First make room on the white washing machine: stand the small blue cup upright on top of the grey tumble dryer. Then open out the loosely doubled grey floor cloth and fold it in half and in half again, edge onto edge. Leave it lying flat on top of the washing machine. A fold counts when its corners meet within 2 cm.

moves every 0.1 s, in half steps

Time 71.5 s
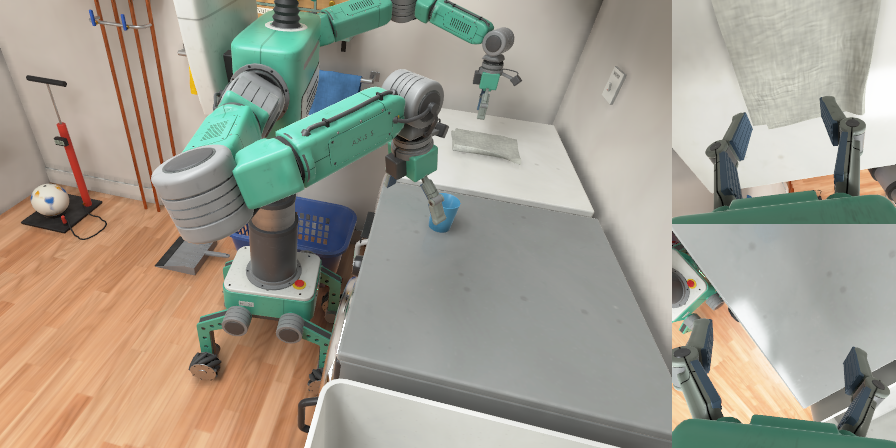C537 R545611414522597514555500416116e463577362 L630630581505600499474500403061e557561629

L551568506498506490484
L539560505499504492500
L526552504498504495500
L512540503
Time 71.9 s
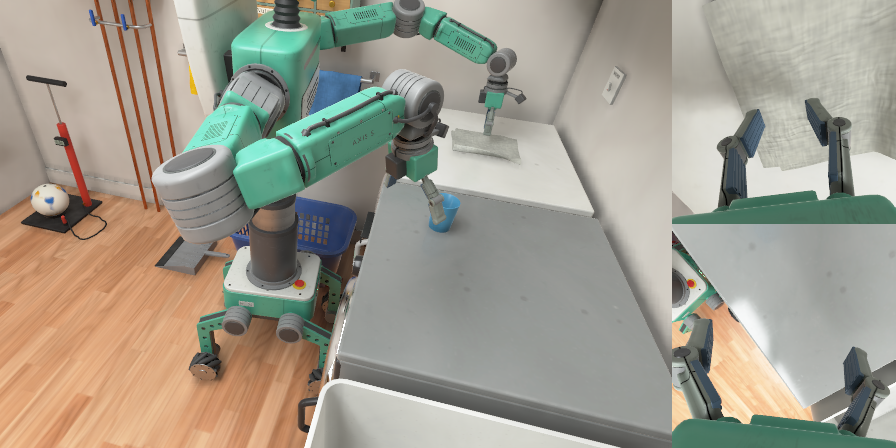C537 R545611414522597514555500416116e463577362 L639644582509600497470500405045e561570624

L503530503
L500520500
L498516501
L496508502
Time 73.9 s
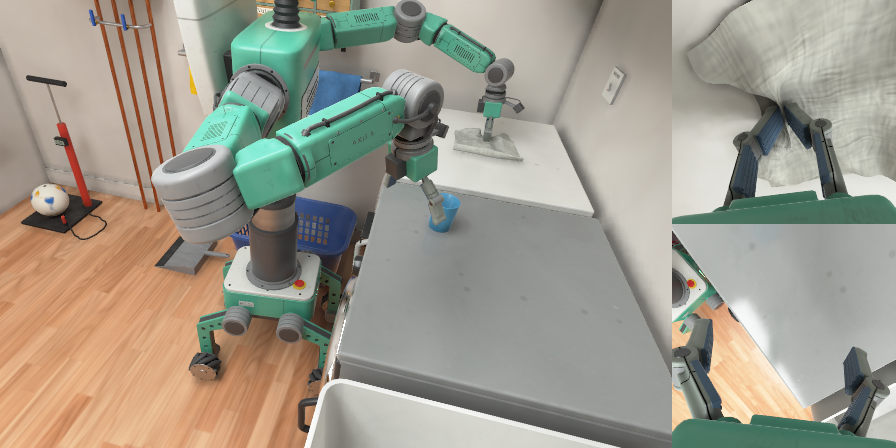C537 R545611414522597514555500416116e463577362 L639650580510599497470500405003e562572622

hold
hold
hold
L497500503498500501490
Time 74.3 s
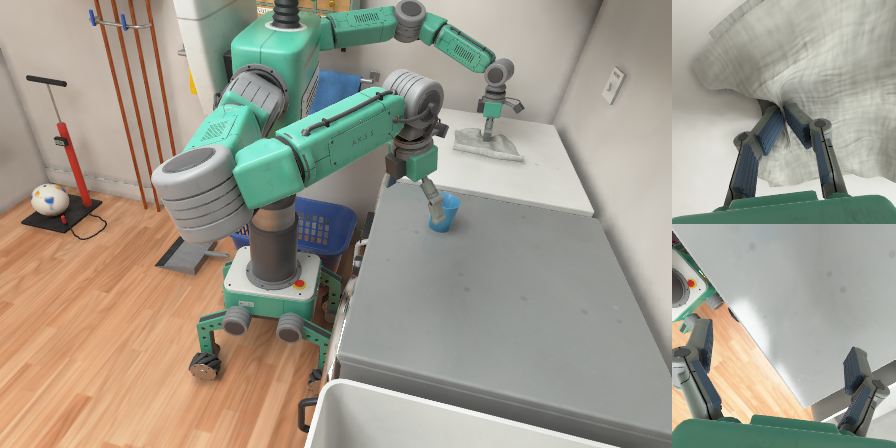C537 R545611414522597514555500416116e463577362 L639650580510599497470501405003e562572622

hold
hold
hold
L497494499e501508497
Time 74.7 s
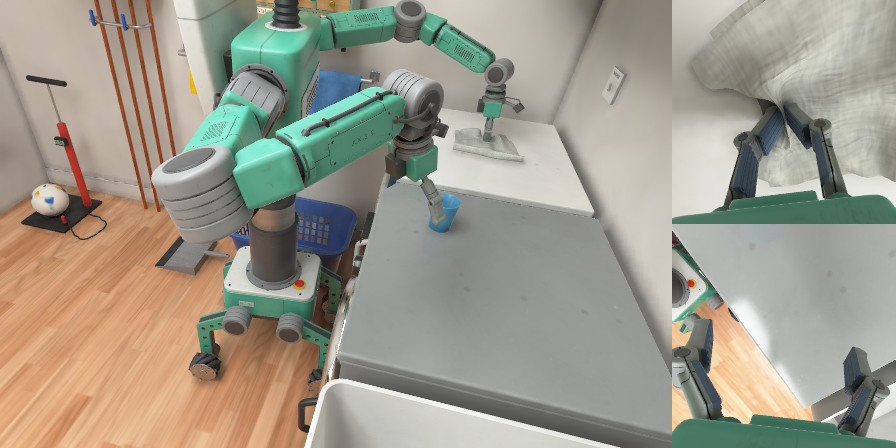C537 R545611414522597514555500416116e463577362 L639649580510599497470500405003e562573622

L497486497
L494470492
L493450484
L490434472
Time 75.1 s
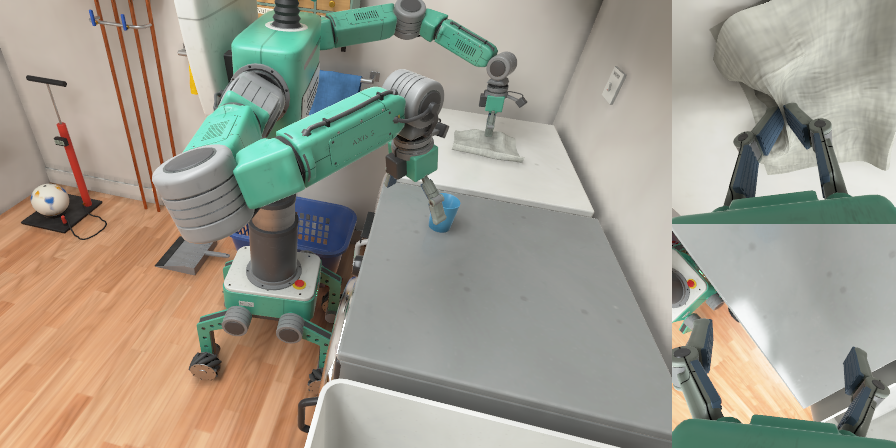C537 R545611414522597514555500416116e463577362 L638642577510599497470500405003e562570622

L490428463500498500500
L487426451e500470470
L484426444500498500500e502472464
L482434434500496500500e503476457
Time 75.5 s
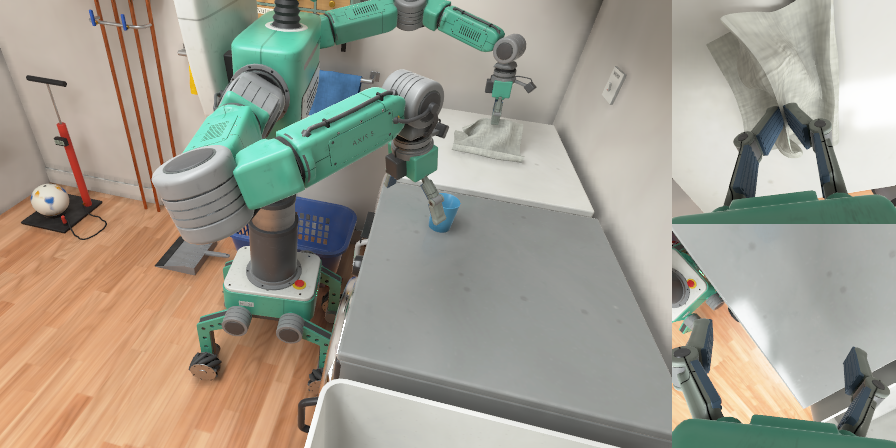C537 R545611414522597514555500416116e463577362 L636627566510599497471500404003e561562617

L480442426500496500500
L480458419500496500500
L477470414500496500500
L476486412500494500500
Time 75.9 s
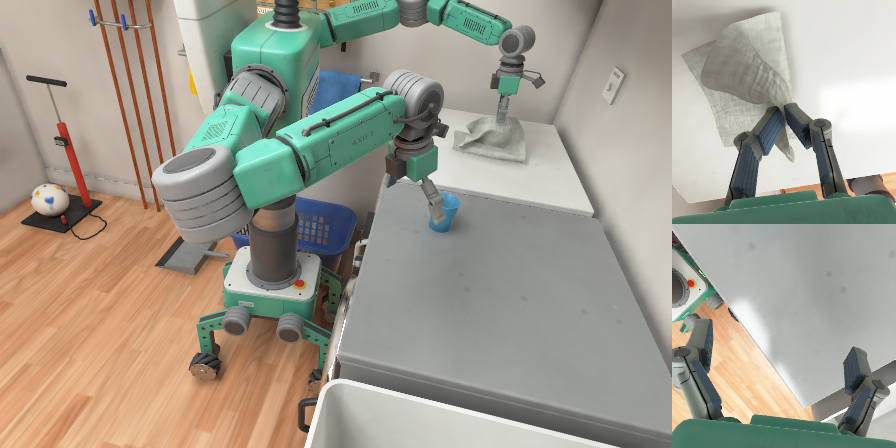C537 R545611414522597514555500416116e463577362 L632619547510599498474500403003e561557606

L476500412e507508431
L477520414500496500500e508522433
R498496505 L479534417499496498500e508528435
R500496511 L480548426499496498500
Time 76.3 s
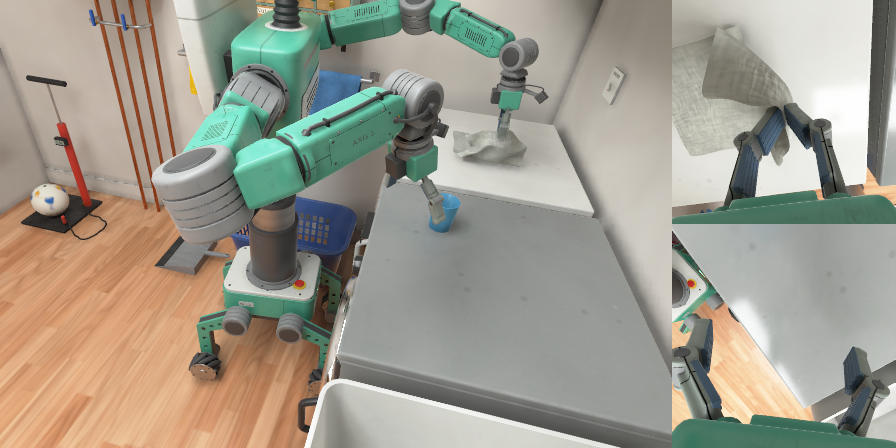C537 R545611414522597514555500416116e463577362 L627625528510599498477500403003e563559592

R503498521500502500491 L480558435497496499500
R505498537 L484564444498496501500
R509498551498504501482 L487566455
R512496558498504501500e543448514 L490560467499498498500
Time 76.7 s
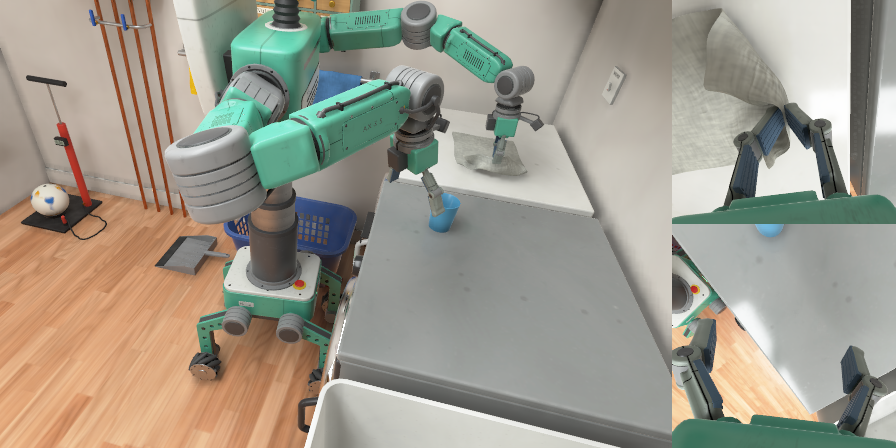C537 R547611422521597513553500415104e468570363 L624639516510600498479500402003e564567581

R513498564500506500478 L493550479499498498513
R512498567501506502500 L493532488
R515498568501504502491 L495516493499500498530
R515498568500504500500
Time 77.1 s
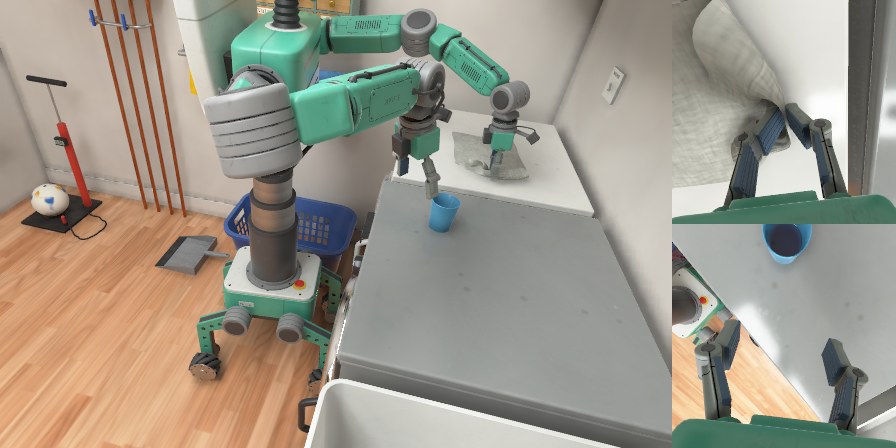C537 R550612436520597512550500413082e479557368 L624646513510599498480500402008e564571578

R514498566500506500492 L497494503500500500540
R514498566500506500500e557456536 L499478507500500500528
R514498566500504500491e559460540 L499466512
R514498566500504500500e556462543 L500454520
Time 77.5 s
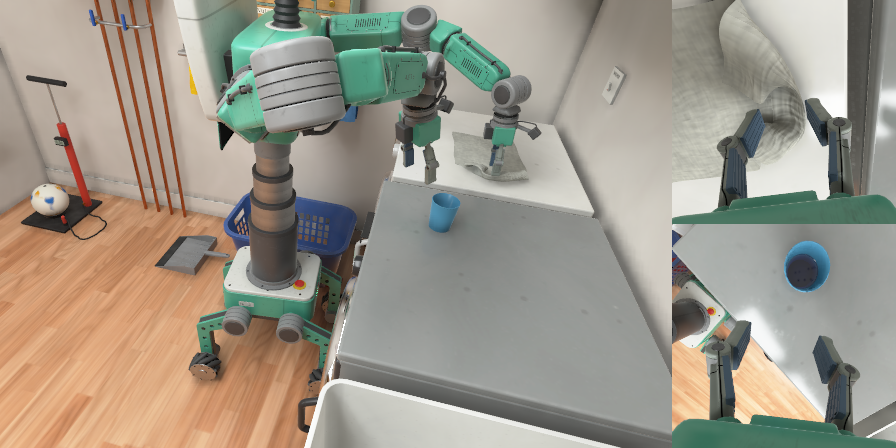C537 R553612450520597510546500411065e491546377 L624642515510599498480500402045e564569579

R514498566501506502492e556464547 L501446528
R512498567501506502500e555468550 L502444545
R514498566500504500491e554470553 L501452561499500503500
R514498566500504500500e552474554 L501464582500500504503e502484565
